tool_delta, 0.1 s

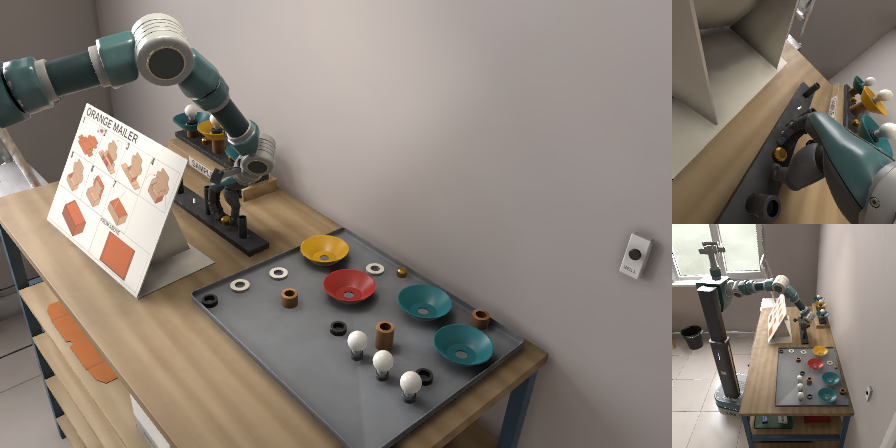R -236 748 1255, -1 100 0, -75 0 66, 29, tips 15 25 124, 24 69 125, 6 69 125, -10 40 65, -21 39 59. Base. Camera 787, 2 52 86, 100 -3 0

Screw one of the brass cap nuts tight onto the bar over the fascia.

R500500501500500480499t500500500i500500500m500500500r500499501l500500501 B500500500
